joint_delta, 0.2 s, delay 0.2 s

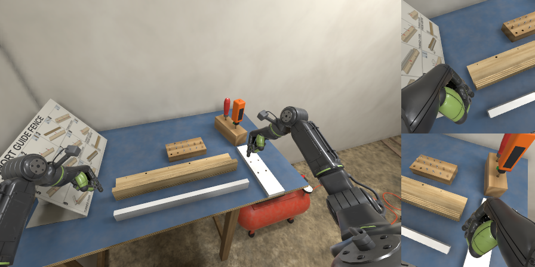R joints 22 48 5 77 64 -85 11, 483 -454 915, -17 46 -87, 94 -18 -28, 0, tips 21 44 80, 18 47 124, 6 44 74, -10 40 66, -23 39 60. L joints 47 14 -27 69 47 -82 22, 586 92 906, -34 -37 -87, -94 18 29, 0, tips 21 -44 80, 17 -47 124, 6 -44 75, -10 -40 66, -22 -38 59. Torso joints 468. Base. Camera 101 -41 1448, 69 -35 -63, -45 -89 0

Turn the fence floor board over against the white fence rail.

R530445494409475646386500t500501500i500500500m500500500r500500500l500500500 L489473508414480675412500t500500500i500499501m500501500r500500500l501500501 B500500500
